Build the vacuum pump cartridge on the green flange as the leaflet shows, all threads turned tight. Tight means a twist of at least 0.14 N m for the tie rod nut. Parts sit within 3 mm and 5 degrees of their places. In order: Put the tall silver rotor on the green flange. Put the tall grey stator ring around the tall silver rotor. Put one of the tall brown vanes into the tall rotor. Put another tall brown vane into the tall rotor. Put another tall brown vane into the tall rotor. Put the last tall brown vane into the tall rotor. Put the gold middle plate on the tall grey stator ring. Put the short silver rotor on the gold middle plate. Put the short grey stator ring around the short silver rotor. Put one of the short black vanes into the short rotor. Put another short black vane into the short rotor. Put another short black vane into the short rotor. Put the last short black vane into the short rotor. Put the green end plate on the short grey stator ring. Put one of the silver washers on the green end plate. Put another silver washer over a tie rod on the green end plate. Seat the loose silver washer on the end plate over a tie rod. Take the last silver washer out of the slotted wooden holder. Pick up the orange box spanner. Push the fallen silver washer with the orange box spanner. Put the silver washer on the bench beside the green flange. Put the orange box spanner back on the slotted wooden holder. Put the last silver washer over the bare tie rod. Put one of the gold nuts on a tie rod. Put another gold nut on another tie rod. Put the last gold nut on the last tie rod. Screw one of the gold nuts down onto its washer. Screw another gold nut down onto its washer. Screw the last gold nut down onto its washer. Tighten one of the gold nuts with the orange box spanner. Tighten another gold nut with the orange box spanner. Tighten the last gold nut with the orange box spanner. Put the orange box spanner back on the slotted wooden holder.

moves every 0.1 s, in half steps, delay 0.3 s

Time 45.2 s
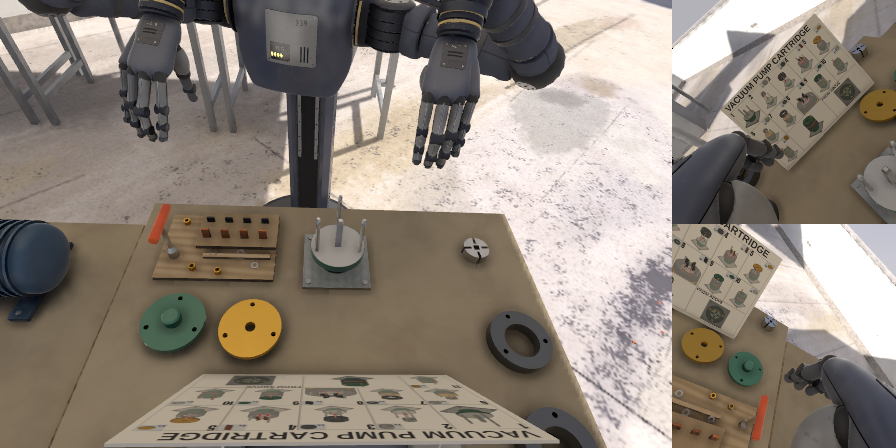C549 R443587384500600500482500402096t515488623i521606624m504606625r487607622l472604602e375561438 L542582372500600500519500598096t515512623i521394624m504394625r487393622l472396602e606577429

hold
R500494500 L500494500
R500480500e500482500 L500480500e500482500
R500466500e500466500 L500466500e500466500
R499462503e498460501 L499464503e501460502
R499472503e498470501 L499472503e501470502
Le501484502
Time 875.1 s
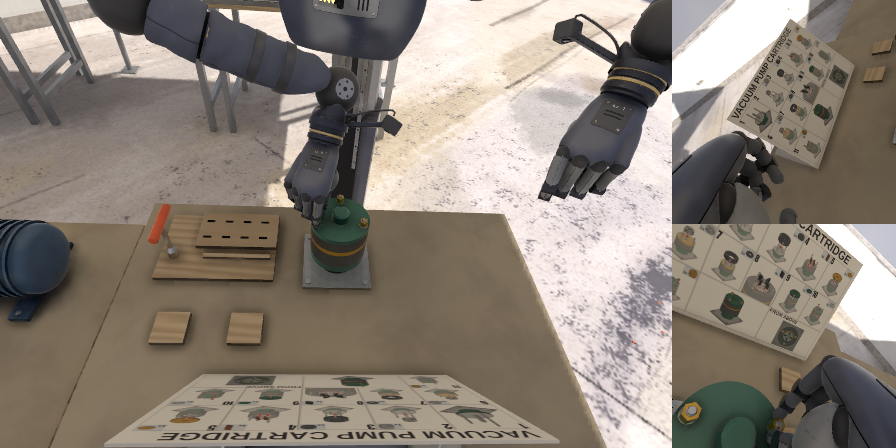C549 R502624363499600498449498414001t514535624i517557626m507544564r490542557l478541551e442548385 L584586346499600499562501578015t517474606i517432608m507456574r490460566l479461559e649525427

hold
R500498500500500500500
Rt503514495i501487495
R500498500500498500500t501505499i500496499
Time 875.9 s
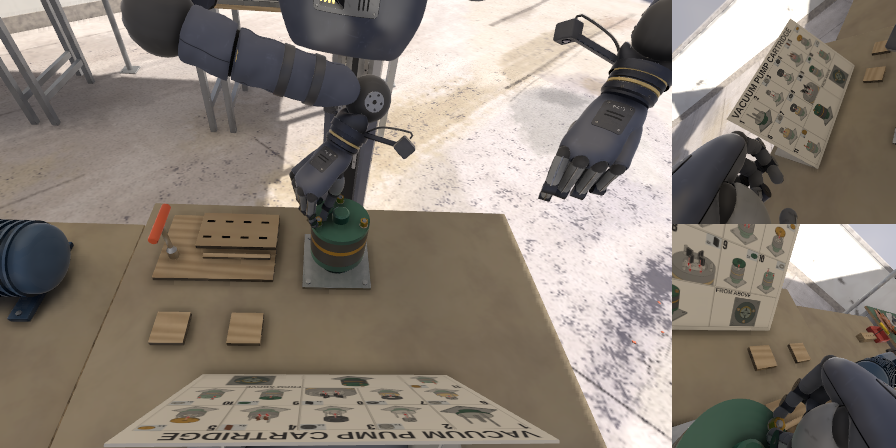C549 R503624363498600498428497430003t515534624i517559626m507545563r490543556l478541551e446551385 L584586346499600500562501578015t517474606i517432608m507456574r490460566l479461559e649525427

R498500501502404499500i499504500m500498503r500500503l500500503e419476519
R498500501502394499500t501499500i499502499m500499506r500499504l500499503e399494532
R497500499500392500500r500498507l501498506
R497500499499392498500m500500504r500499504l500499503
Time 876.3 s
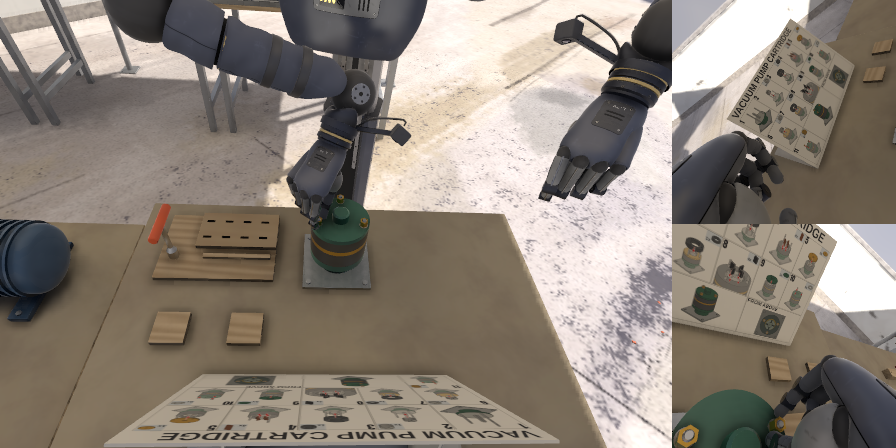C549 R503624363499600497472497404009t514530624i517563626m507545563r490542557l478541552e435545387 L584586347499600500562501578015t517474606i517432608m507456574r490460566l479461559e649525427

R498500501499394498500i499500500r500501503l500500503e443446529
R500500500502400499500m500500502r500500502l500500502
R502498499502408499500m500500502r500500502e522406497
R501498497501420497500t499500500
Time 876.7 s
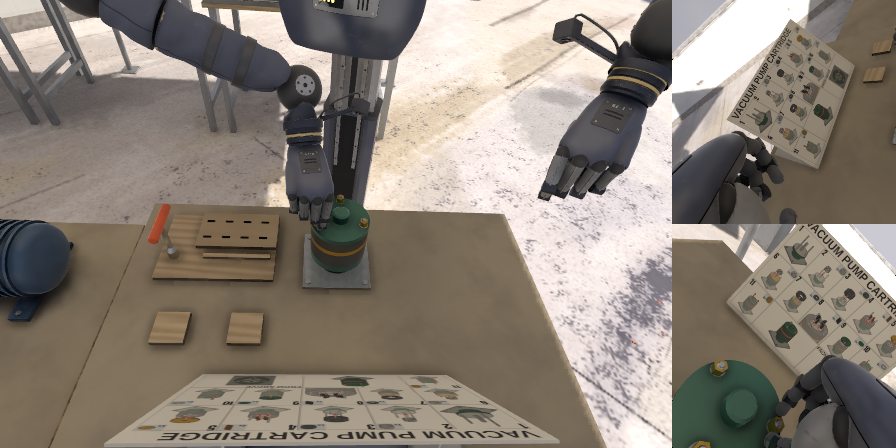C549 R502624364501600497551497414009t515530624i516564625m507544569r490541563l478540557e419537394 L583586347499600500562501578015t517474606i517432608m507456574r490460566l479461559e649525427

R498498497501432497500m499500502r500499501l501500501
R498498497499440498500m499500502r500499501
R501496497500442500500m500500502r500499501e561466487
R501498502502428499500m500500502l500499501e543496488
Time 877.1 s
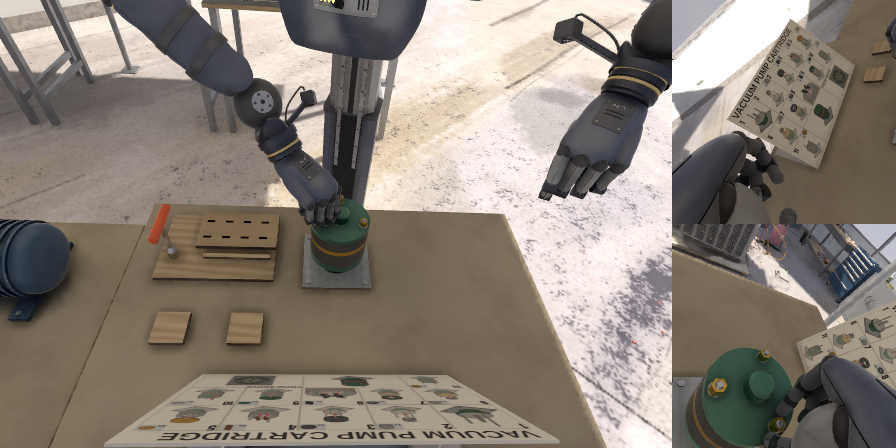C549 R502624364503600499591497460008t515531624i515564625m507544571r490541565l478540558e428518392 L584586347499600500562501578015t517474606i517432608m507456574r490460566l479461559e649525427

R498502504503410501500e530524484
R498502504501398502500e521550481
R498500501500394500500e515570480
R498502501501402502500e516580482
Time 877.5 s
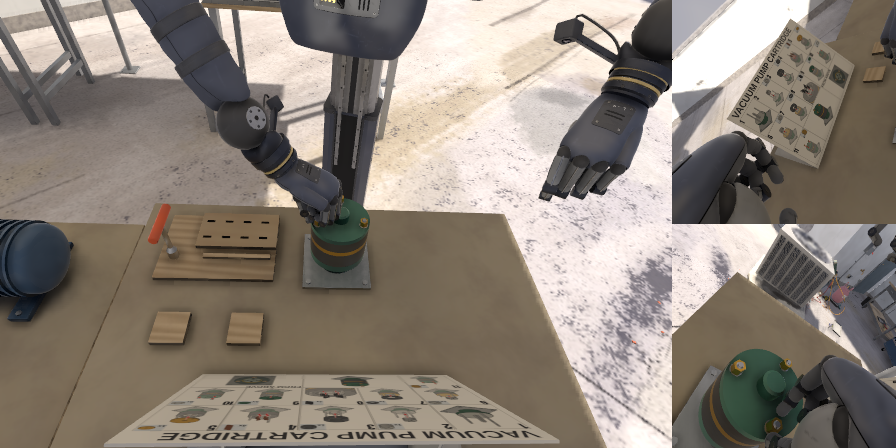C549 R503624363504600500599496514008t515531624i515564625m506543574r490540566l479539560e438516389 L584586347499600499562501578015t517474606i517432608m507456574r490460566l479461559e649525427

R498500501501416502500e520572487
R498500501501446502500e516552492
R498500501500478500500
hold
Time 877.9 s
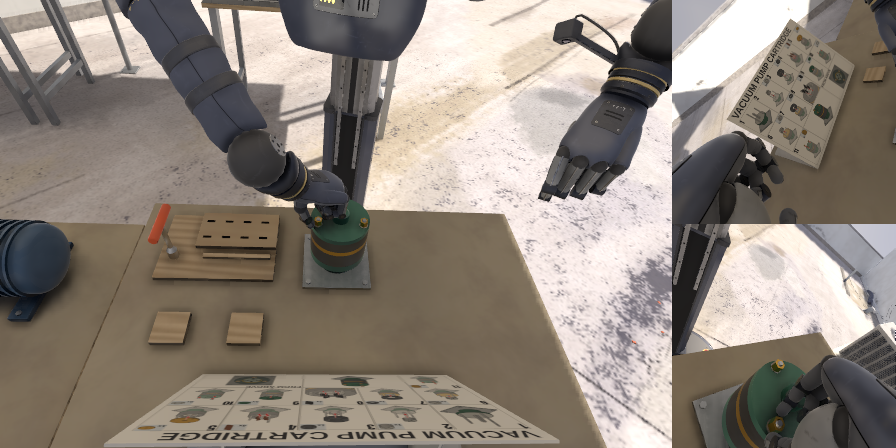C549 R502624363502600502569497572008t515531624i515564625m506544574r490540566l479539560e442532385 L584586346499600499562501578015t517474606i517432608m507456574r490460566l479461559e649525427

hold
R498500501500502500500t500502500i500498500
R500500500500504500500t500505500i500495500e491508501
R500498500500506500500e487510502
